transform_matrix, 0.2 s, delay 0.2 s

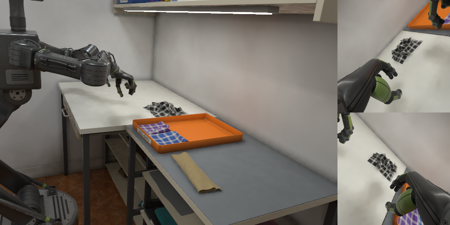R 497 -120 944, 15 -1 -99, 97 20 14, 36, tips 15 21 125, 24 72 125, 6 72 125, -10 40 66, -21 40 60. L 492 111 940, 14 0 -99, -97 22 -14, 36, tips 15 -21 124, 23 -72 126, 6 -73 126, -10 -40 66, -21 -39 59. Base. Camera 68 -1512 1318, 42 86 -30, 91 -42 7
right matrix: -0.192 0.970 0.148 0.497 0.980 0.196 -0.012 -0.120 -0.041 0.143 -0.989 0.944; gripper: 0.036; thumb: 0.015 0.021 0.125; index: 0.024 0.072 0.125; middle: 0.006 0.072 0.125; ring: -0.010 0.040 0.066; little: -0.021 0.040 0.060
left matrix: -0.217 -0.966 0.139 0.492 -0.976 0.220 0.002 0.111 -0.032 -0.135 -0.990 0.940; gripper: 0.036; thumb: 0.015 -0.021 0.124; index: 0.023 -0.072 0.126; middle: 0.006 -0.073 0.126; ring: -0.010 -0.040 0.066; little: -0.021 -0.039 0.059
base: 0.000 0.000 0.000

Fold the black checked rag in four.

right matrix: -0.192 0.970 0.148 0.500 0.980 0.196 -0.011 -0.120 -0.040 0.143 -0.989 0.943; gripper: 0.038; thumb: 0.015 0.020 0.125; index: 0.024 0.074 0.125; middle: 0.006 0.074 0.125
left matrix: -0.218 -0.966 0.140 0.494 -0.975 0.220 0.003 0.110 -0.034 -0.136 -0.990 0.940; gripper: 0.033; thumb: 0.015 -0.023 0.124; index: 0.023 -0.069 0.125; middle: 0.006 -0.071 0.125
